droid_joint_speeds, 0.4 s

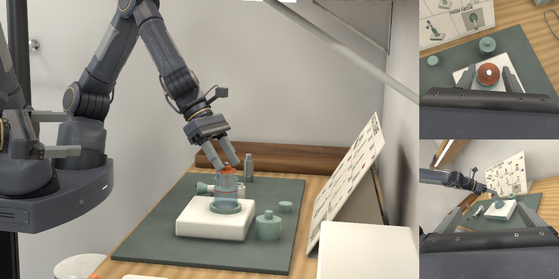R joints 79 3 1 126 59 99 52, 279 -337 1079, 73 68 -7, 60 -69 -41, 110. L joints -37 41 -5 99 122 -20 56, 547 -63 973, 58 -24 -78, -38 -92 0, 53. Torso joints 502. Base. Camera 896 -1514 1343, -25 94 -21, 96 26 1

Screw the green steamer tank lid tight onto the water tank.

[-0.29, 0.00, 0.23, 0.01, 0.07, -0.48, -1.05, 0.28, -0.03, -0.31, -0.03, 0.28, -0.01, -0.06, 0.06, 0.52, 0.000, 0.000, 0.000, 0.000]
